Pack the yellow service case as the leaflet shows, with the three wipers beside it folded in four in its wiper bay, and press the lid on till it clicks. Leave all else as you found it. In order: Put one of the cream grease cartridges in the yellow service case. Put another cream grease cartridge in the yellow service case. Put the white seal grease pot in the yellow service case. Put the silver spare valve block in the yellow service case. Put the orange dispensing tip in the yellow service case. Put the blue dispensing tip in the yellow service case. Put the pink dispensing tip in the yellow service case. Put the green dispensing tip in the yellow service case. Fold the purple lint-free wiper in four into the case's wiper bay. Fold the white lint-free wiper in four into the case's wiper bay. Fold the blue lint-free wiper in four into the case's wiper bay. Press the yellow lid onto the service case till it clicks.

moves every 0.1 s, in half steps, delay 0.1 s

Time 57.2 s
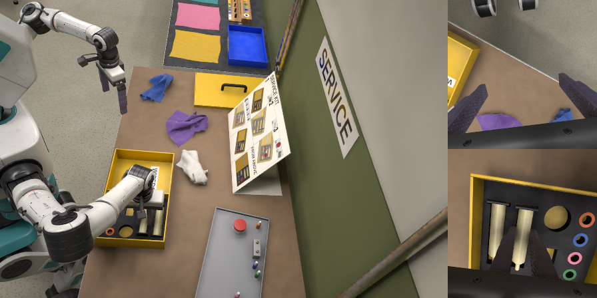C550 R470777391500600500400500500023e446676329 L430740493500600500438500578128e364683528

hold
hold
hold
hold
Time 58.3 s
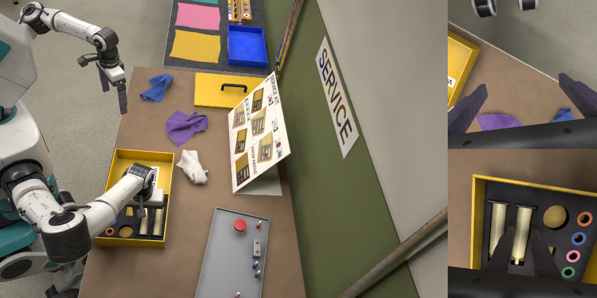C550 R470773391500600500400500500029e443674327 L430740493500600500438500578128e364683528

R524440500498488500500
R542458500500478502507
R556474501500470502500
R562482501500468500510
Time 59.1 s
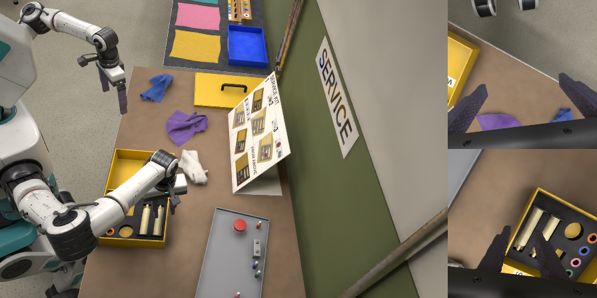C550 R489760391501600499406500466042e448676330 L430740493500600500438500578128e364683528

R558502501498466496500
R556502501499466494503
R556502501497468494500
R558502501496468496503
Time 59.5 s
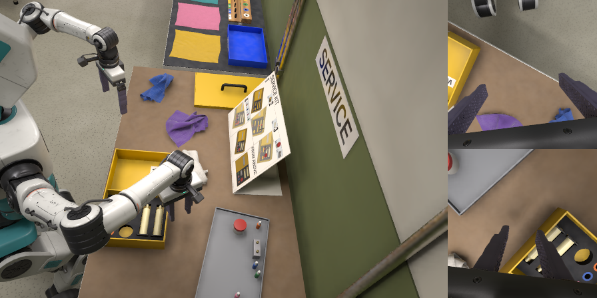C550 R503760391505600498419502442048e454678336 L430740493500600500438500578128e364683528

R558502501498466496500
R556502501498466496504
R556502501498466496500
R558502501497468494503
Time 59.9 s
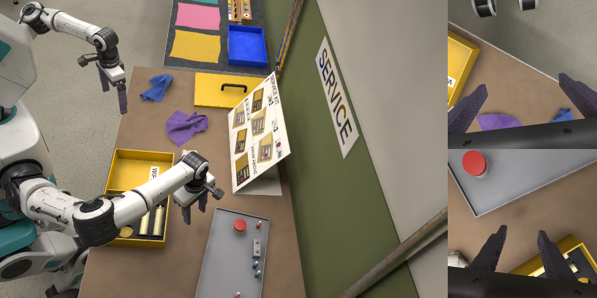C550 R515761391508600497436503423055e459680341 L430739493500600500438500578128e364683528

R558502501497468494500
R556500501498466496503
R556502501498466496500
R558502501496468496503
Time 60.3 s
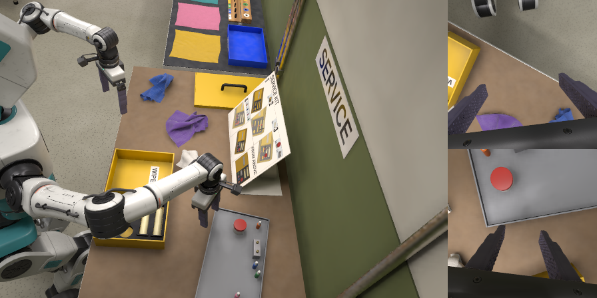C550 R527761391511599498457503410061e463682347 L430740493500600500438500578128e364683528

R558502501496468496500
R556502501498466496503
R556502501499466494500
R556502503497468494503
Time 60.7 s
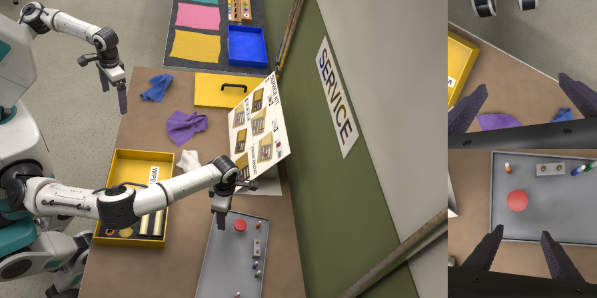C550 R538762391514599499478502402067e466684352 L430740493500600500438500578128e364683528

R554508503496470496500
R546520502498474498500
R532544501500484498500
R518564502
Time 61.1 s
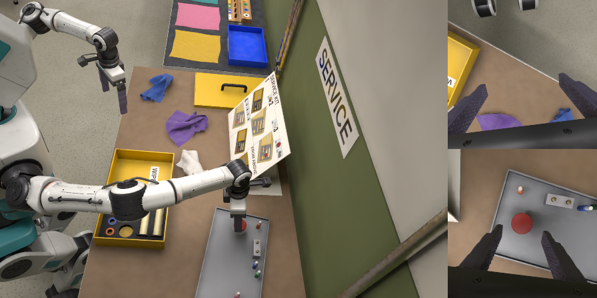C550 R551765392516599501502500400070e472691361 L430740493500600500438500578128e364683528

R508556501500498498500
R504536500
R500516500
R500506500
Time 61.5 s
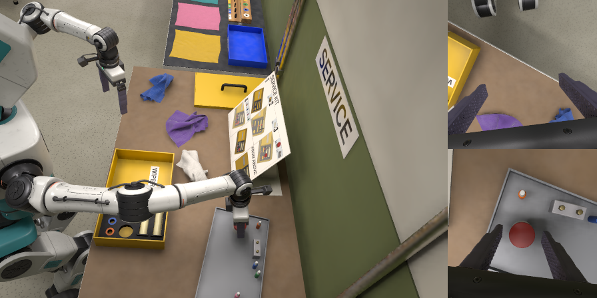C550 R552775392517599501503500400070e473695362 L430739493500600500438500578128e364683528

hold
R500500500
R500500500500500500494
hold
hold
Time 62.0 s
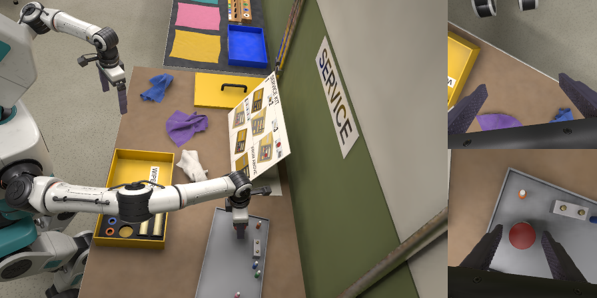C550 R552776392517598501503500400064e473695362 L430740493500600500438500578128e364683528

R500500500500500500494
hold
R500500500500500500494
hold
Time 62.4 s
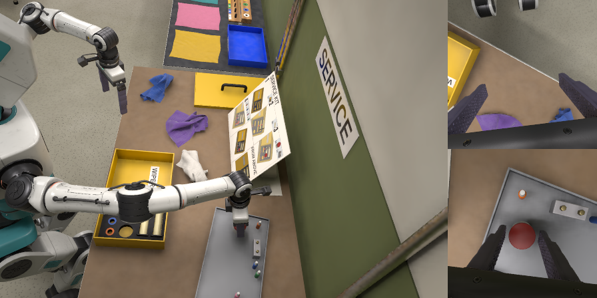C550 R552776392517598501503500400052e473695362 L430740493500600500438500578128e364683528

R500500500500500500494
hold
R500500500500500500494
hold
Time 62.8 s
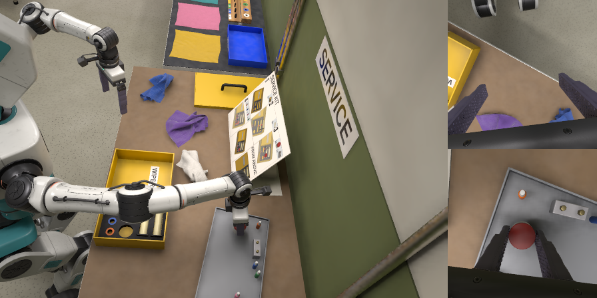C550 R552776392517598501503500400044e473695362 L430740493500600500438500578128e364683528

R500500500500500500494
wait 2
R498488500
R496472500
R492450499500502500500
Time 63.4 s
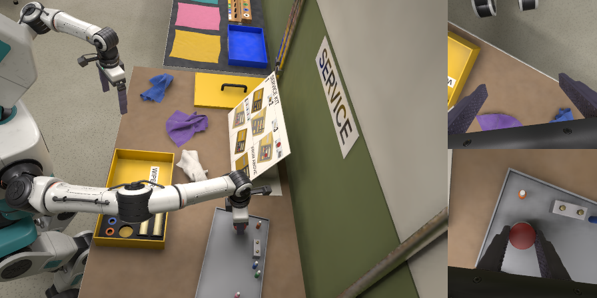C550 R552773392517598501503500400044e473694361 L430740493500600500438500578128e364683528

R486434497500504500500
R466440495500514500500
R446454493500524500500
R434464492498530500500
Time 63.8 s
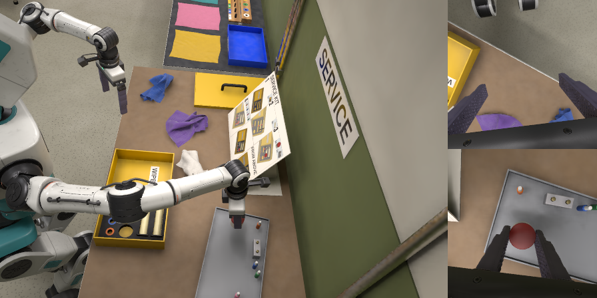C550 R545761391518598499493501400044e468685355 L430740493500600500438500578128e364683528

R428468492500532502500
R432478492500532502500e473480460
R436488492500534502500
R440496493500534502500
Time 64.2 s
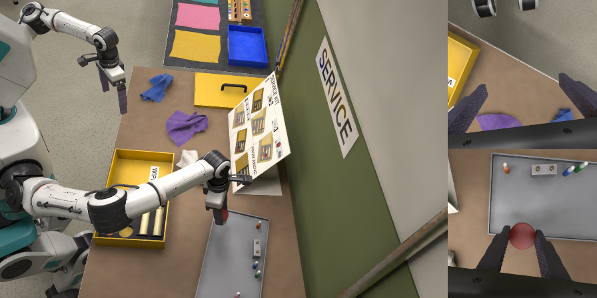C550 R532756390518598495472500404044e463681348 L430740493500600500438500578128e364683528

R442498495500532502500
R444500493500532502500
R446502493500534500500
R444500493500534500500
